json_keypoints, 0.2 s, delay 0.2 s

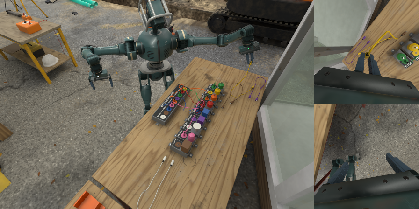R 399 -442 234, 0 0 -100, 0 -100 0, 110. L 472 572 301, 31 27 -91, -23 -91 -35, 13. Base. Camera 1329 -220 988, -67 10 -74, 20 98 -4
{"right": {"points": [399.2, -442.4, 354.2, 399.2, -377.4, 234.2, 399.2, -507.4, 234.2]}, "left": {"points": [434.7, 540.1, 410.5, 468.2, 557.4, 295.4, 476.0, 587.5, 306.9]}, "base": [0.0, 0.0, 0.000]}

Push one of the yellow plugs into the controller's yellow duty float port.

{"right": {"points": [398.9, -442.3, 354.9, 398.9, -377.3, 234.9, 398.9, -507.3, 234.8]}, "left": {"points": [361.8, 536.8, 476.5, 422.0, 542.4, 372.3, 422.6, 562.3, 375.7]}, "base": [0.0, -0.3, 0.000]}
